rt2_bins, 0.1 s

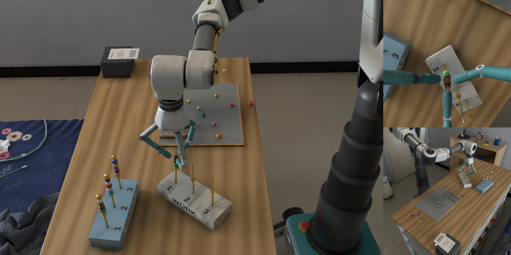R 550 57 916, 0 0 -100, -97 25 0, 23, tips 0 -18 168, 16 9 167, -16 9 167. Base. Camera 552 836 1729, -4 -75 -66, -100 9 -4

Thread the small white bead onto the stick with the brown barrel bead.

0 127 125 140 128 128 128 221 128 128 128 128 128 128 128 128 128 128 128 128
